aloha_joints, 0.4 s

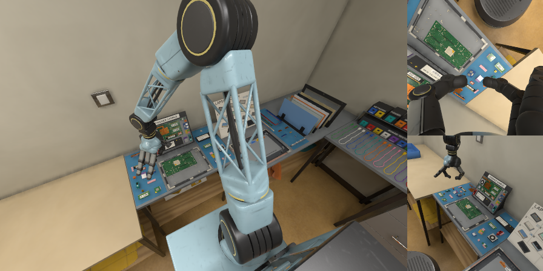R joints 6 25 29 122 -20 38 -96, 566 171 242, 0 0 -100, -68 73 0, 30, tips 0 -28 158, 30 123 159, 0 26 160, -30 123 159. Torso joints 563. Base. Camera 12 168 934, 62 -30 -72, -44 -90 0
[0.106, 0.436, 0.513, 2.129, -0.354, 0.656, -1.674, 0.20, 0.000, -0.028, 0.158, 0.030, 0.123, 0.159, 0.000, 0.026, 0.160, -0.030, 0.123, 0.159, 0.563, 0.000, 0.000, 0.000]

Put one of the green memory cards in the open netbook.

[0.054, 0.472, 0.648, 2.118, -0.450, 0.689, -1.930, 0.20, 0.000, -0.028, 0.158, 0.030, 0.126, 0.156, 0.000, 0.026, 0.160, -0.030, 0.126, 0.156, 0.563, 0.000, 0.000, 0.000]
